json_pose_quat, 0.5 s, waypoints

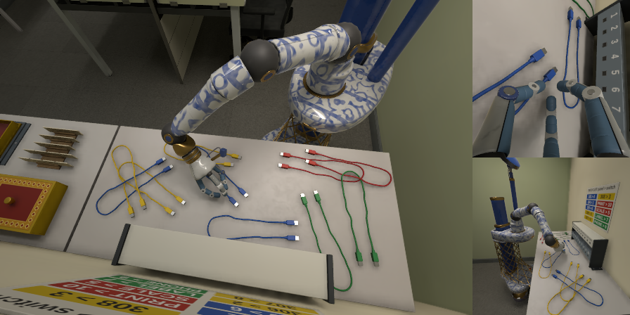R 616 -99 843, 15 75 -65, 92 14 38, 23, tips 0 -20 146, 17 10 146, -17 10 147. Base. Camera 742 92 1566, -32 -28 -90, -56 83 -5
{"arm": {"position": [0.616, -0.099, 0.843], "rotation": [0.174, -0.534, -0.733, -0.383], "gripper": 0.023, "thumb": [0.000, -0.020, 0.146], "index": [0.017, 0.010, 0.146], "middle": [-0.017, 0.010, 0.147]}, "base": [0.000, 0.000, 0.000]}

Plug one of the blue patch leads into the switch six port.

{"arm": {"position": [0.618, -0.064, 0.823], "rotation": [0.166, -0.531, -0.735, -0.387], "index": [0.017, 0.010, 0.147], "middle": [-0.017, 0.010, 0.146]}}
